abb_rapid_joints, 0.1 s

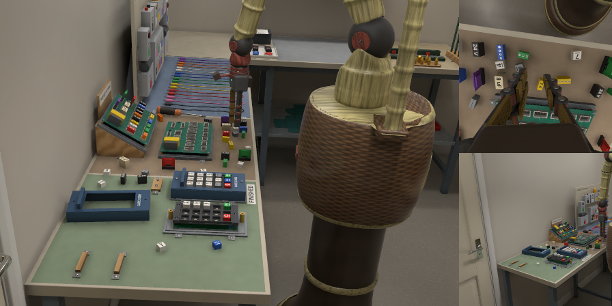R joints 34 22 41 99 3 17 127, 420 -262 84, 0 1 -100, -28 96 1, 28. Torso joints 383. Base. Camera 284 1449 797, 8 -89 -44, -99 -11 5
MoveAbsJ [34.5,22.3,40.9,99.3,2.5,17.5,126.8], vmax, fine, tool0;
g_MoveTo 28.4;
Set_torso [383.1];
Set_base [0.0,0.0,0.0];

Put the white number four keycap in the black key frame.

MoveAbsJ [39.3,25.4,39.1,94.9,1.0,20.1,132.0], vmax, fine, tool0;
Set_base [0.0,-0.1,0.0];
